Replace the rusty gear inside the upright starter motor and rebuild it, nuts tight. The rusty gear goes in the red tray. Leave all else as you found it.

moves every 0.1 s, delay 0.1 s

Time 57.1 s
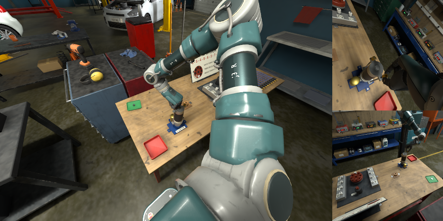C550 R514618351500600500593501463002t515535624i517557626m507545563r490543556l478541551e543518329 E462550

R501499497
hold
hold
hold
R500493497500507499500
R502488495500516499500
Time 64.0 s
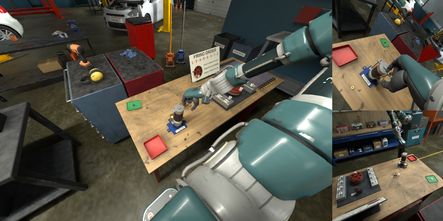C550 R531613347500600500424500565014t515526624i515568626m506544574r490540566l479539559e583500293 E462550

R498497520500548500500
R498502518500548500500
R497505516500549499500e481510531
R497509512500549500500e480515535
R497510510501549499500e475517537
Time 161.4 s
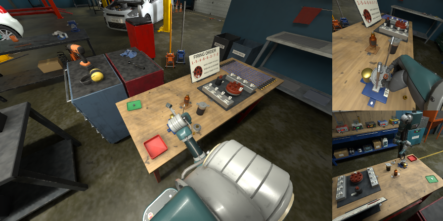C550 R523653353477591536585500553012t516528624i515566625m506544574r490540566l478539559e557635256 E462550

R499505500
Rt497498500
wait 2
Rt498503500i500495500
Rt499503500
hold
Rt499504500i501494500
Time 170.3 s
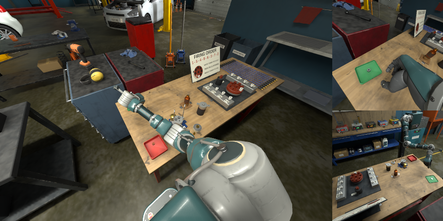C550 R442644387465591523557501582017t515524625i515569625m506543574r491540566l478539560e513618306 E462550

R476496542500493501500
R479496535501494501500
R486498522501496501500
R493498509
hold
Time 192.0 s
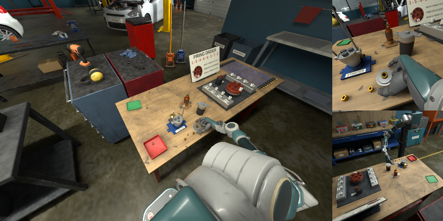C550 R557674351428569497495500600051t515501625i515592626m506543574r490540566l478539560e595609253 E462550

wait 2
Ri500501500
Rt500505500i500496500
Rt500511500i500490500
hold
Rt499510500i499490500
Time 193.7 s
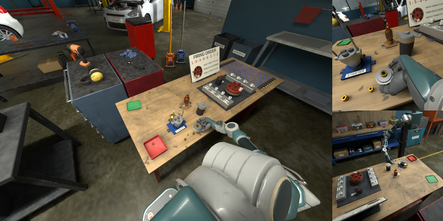C550 R557673350428570497495500600035t515512624i515580625m506543568r491540560l479539555e596608253 E462550

R496465506500467500500m500500497r500501498l500501498
R492455507500458500500e508475562
R489446507500456500500e506468566
R486441506500459500500m500501498r499501499l500501499e502466563
R483440504500466500500e499467552
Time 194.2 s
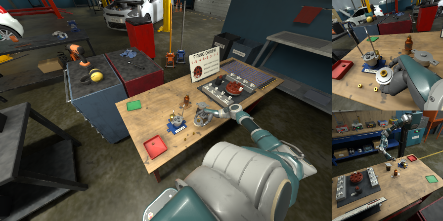C550 R555655351440570460444500583035t515512624i515580625m506544564r491541558l479540552e600598274 E462550

R481441503500472500500
R477443502500479500500t502519498r500501499l500501499
R473446502500484500500
R467450503499489500500
R462455504499493500500e494478524
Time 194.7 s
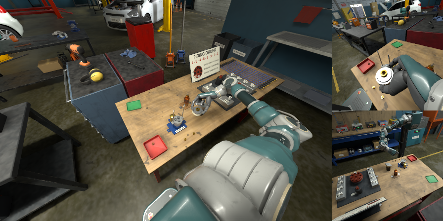C550 R547627353464570438414500550035t515512624i515580625m506545563r490542556l478541551e600584293 E462550

R455464505500496500500e493478523
R450476505500498500500
R454492505
R466508504
R480514502
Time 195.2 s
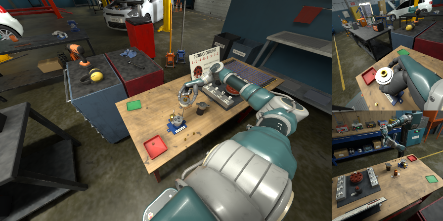C550 R526612356470570435410501543035t515512624i515580625m506545563r490542556l478542551e596574304 E462550

R491509500
hold
hold
hold
hold
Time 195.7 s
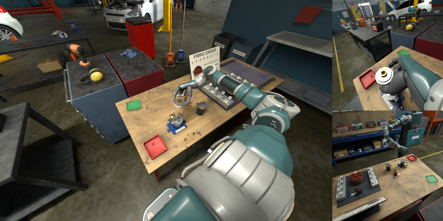C550 R520615357469570435410500543035t515512624i515580625m506545563r490542556l478542551e594575306 E462550

hold
R500500497
hold
hold
hold
R502511497500499500500
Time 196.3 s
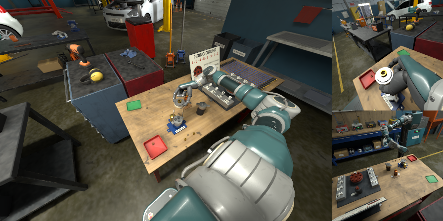C550 R520616357469570435410500543035t515512624i515580625m506545563r490542556l478542551e594575306 E462550

R503523497500498500500
R503535498
R501539499
R500542498
R500541498
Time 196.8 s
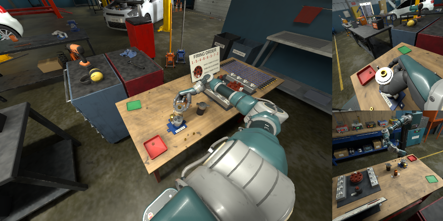C550 R521630356470569434409500541035t515512624i515580625m506545563r490542556l478542551e591583306 E462550

R500536498
R499529499
R500521499
R500516499
R500513498
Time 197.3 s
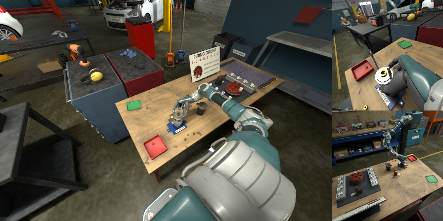C550 R521646356470569434409500541035t515512624i515580625m506545563r490542556l478542551e585594305 E462550

R500511498
R500507498t503519497i501482497r500501499
hold
hold
hold
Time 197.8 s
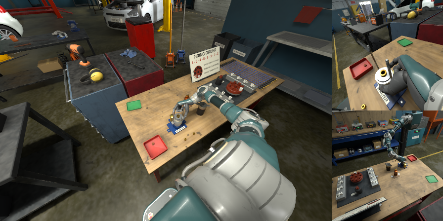C550 R520650356470569434409500541035t517512624i515580625m506545563r490543556l478542551e584596305 E462550

hold
hold
R500498499500501500500t500519498
hold
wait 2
R501500499
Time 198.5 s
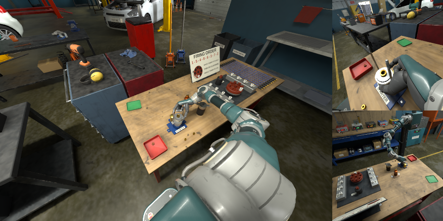C550 R520650356470569435409500542035t516512625i514580625m506545563r490543556l478542551e584596305 E462550

R501502499
R500503499
R500503498
R500502498501500499500
R500503498t499519497
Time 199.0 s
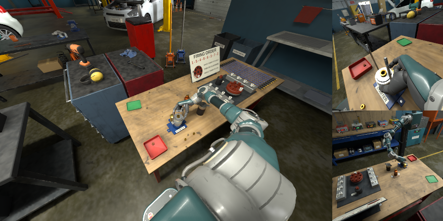C550 R521651357470569435409500542035t516512625i514580625m506545563r490543556l478542551e583596305 E462550

R500503498
R500503498
R500503498
R500504498
R500505498
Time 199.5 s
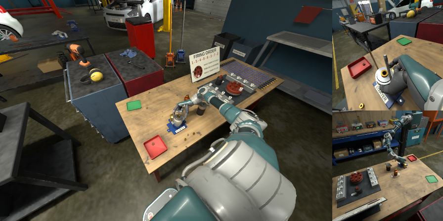C550 R521653357470570435409500542035t515512624i515580625m506545563r490543556l478542551e583597305 E462550

R500505497
hold
hold
hold
hold
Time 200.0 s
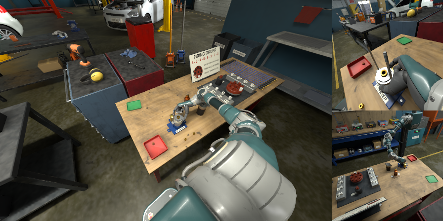C550 R521654357470570435409500542035t516513624i515581625m506545563r490543556l478542551e582598305 E462550

Rt500514499i502486499
Rt500505500i501495500
Rt500499500i500501500
R500500499t500498500
Rt499498500i499501500
Rt500497500i500501500
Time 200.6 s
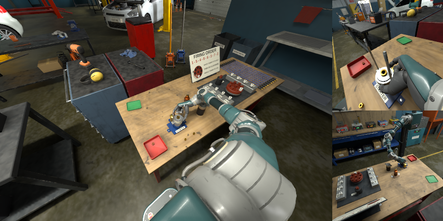C550 R521654357470570435409500542038t516511625i515583625m506545563r490543556l478542551e582598305 E462550

Rt500495500i500505500m500500502r500499501l500499501
Rt499492500i500509500m500499506r500499502
Rt499494500r500499505l500499504
Ri500503500m500500506r500499504
R500498498m500500506r500499507l501499506
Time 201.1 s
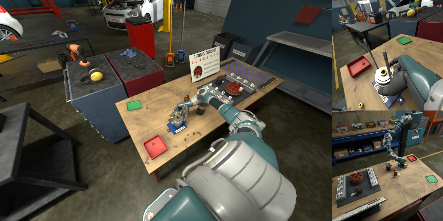C550 R521654357470570435409500542049t515503625i515592625m506543568r490542559l478540553e582598305 E462550

R500493498e502495503
R499487498i500499500m500500503r500499505l501499504
R499484498r500500502
R499483498m500500501
R500481498
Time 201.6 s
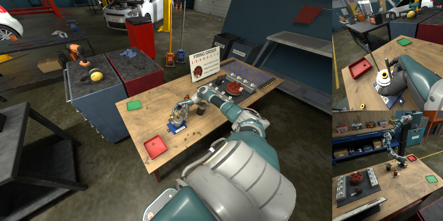C550 R521650357470570435409500542049t515503625i515591625m506544574r490540566l479539559e584595306 E462550

R500476498
R499466499
R498457498500499501500
R498449498e512473504
R499447499500500500500
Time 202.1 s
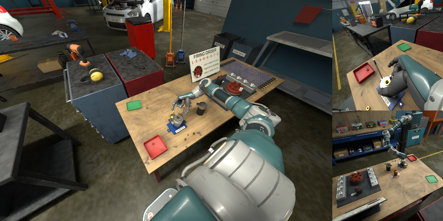C550 R521634357470570435409500542049t515503625i515591625m506544574r490540566l479539559e589588306 E462550

R503451508504503498500
R507462519509507495500
R513480534514511492500
R517496544517513490500
R519508549518515488500
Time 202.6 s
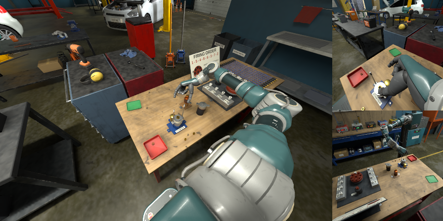C550 R524617368470581449414501551049t515503625i515591625m506544574r490540566l479539559e594574307 E462550

R518513549518515487500
R518517548518515486500
R517520547517515485500
R517526545516516484500
R515530542515515484500
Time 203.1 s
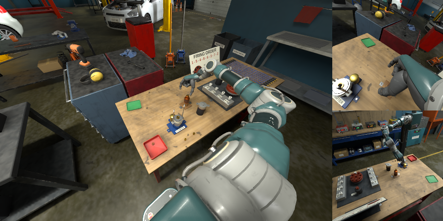C550 R533626394482597481430501571049t515503625i515591625m506544574r490540566l479539559e591573310 E462550

R511532531513513485500
R506530519510510487500
R502520508506506492500
hold
R499501498
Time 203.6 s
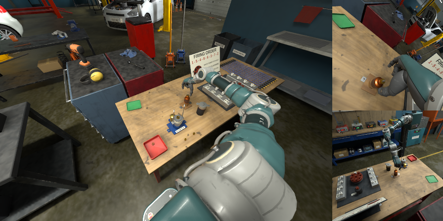C550 R538638407500600499443501582049t515503625i515591625m506544574r490540566l479539559e586579313 E462550

hold
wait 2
R500500498
hold
R500500498
hold
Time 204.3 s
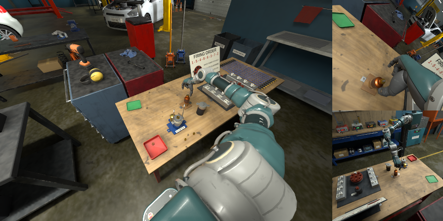C550 R538639407500600499443501582049t515503625i515591625m506544574r490540566l479539559e586580313 E462550

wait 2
Ri500501500m500500501
Rt500496500i502504500m499501511r500499505l500500501
Rt500491500i504510500m498513533r499501526l501498515
Rt500487499i505513499m498544547r496527551l499509538
Rt500489498i505510499m499557538r495560549l494542547
Ri503505499m500544517r498561529l491562529
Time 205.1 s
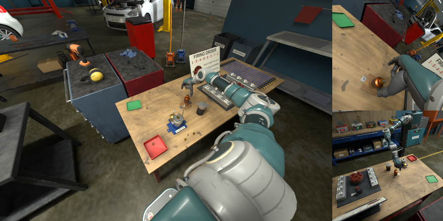C550 R538639407500600499443501582069t515494625i518601625m504556608r489542594l480537576e586580313 E462550

Rm500524502r501537506l494552507
Rm500511500r502516498l498528493
Rm500507500r501508499l500511495
Rr500506499
Rl500504498
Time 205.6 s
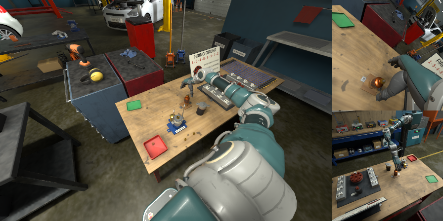C550 R538639407500600499443501582096t515488623i521606624m504606626r488605622l472600604e586580313 E462550

hold
hold
hold
R504510498501500500500t500509502i500497501m500497500r500497500l500498501
R508522499t500514502i500492501m500491500r500491500l500494503
R508533499t500517501i500489501m500488500r500488500l500492504
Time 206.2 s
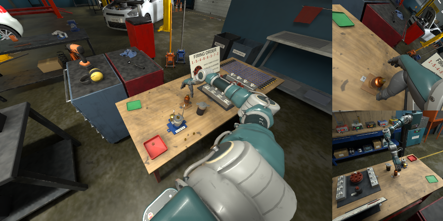C550 R539642407500600500443500582096t515492624i521604625m504605625r488605622l472603603e586580313 E462550

R505535499t500512500i500487500m500488500r500488500
R502532498t500503500i500489500m500488500r500488500l501495502
R501526498t500503500i500495500m500495500r500495500l501493503
R500518498501501499500i500495500m500495500r500495500l500493503
R500514498t500505500i500499500m500501500l500494502
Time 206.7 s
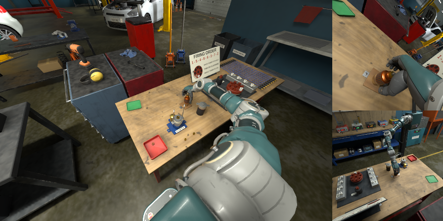C550 R540657407500600500443500582068t515506625i521588625m504589625r488589622l473593608e582588312 E462550

R500507498t500510500i500496500m500499500
Rt500501500i500499500m500499500
Rt500506500i500495500m500496500
Rt500495500i500501500m500498500
Ri500501500
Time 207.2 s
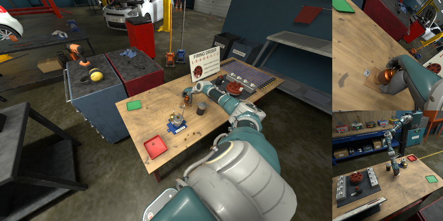C550 R540660407501600500444500583057t515513625i521584625m504586625r488587622l472588609e581590312 E462550

hold
hold
R500498499
hold
hold
hold
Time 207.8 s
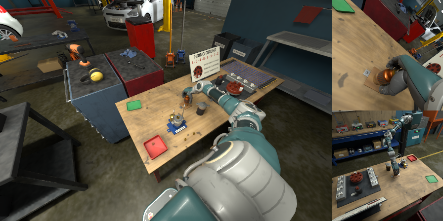C550 R541660407501600500444500583062t515508625i521585625m504586625r488587622l472588609e581590312 E462550

R498498497
R497498496
hold
R499499497
R499499498
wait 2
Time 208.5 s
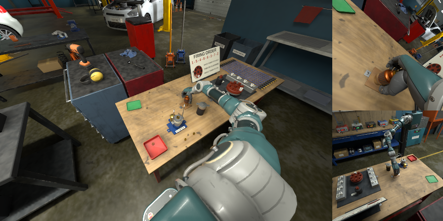C550 R540660407501600501444500583062t515508625i521585625m504586625r488587622l472588609e581590312 E462550

Rt500505500i500495500m500494500r500494500l500495500
Rt500511500i500489500m500489500r500489500l500489500
Rt500511500i500488500m500488500r500488500l500489500
Rt500511500i500488500m500488500r500488500l500490500
Rt500510500i500488500m500488500r500488500l500489500
Rt500500499i500495500m500499500r500494500l500494500
